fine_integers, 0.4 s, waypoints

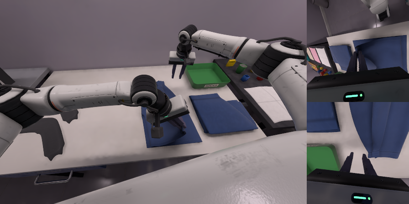R 625 -305 941, 19 -7 -98, 35 93 0, 36. L 291 -182 963, -10 -53 -84, 15 83 -54, 7. Base. Head -15 52. Camera 143 -20 1360, 59 -16 -79, -26 -97 0
62517,-30502,94089,5295,28888,-555,3609,29142,-18167,96345,-2714,-29538,8728,679,0,0,0,-2628,9071

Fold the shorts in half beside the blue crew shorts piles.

62854,-29793,94090,5169,28909,-542,3609,29361,-17829,96377,-2534,-29586,8741,400,0,0,0,-2626,9071
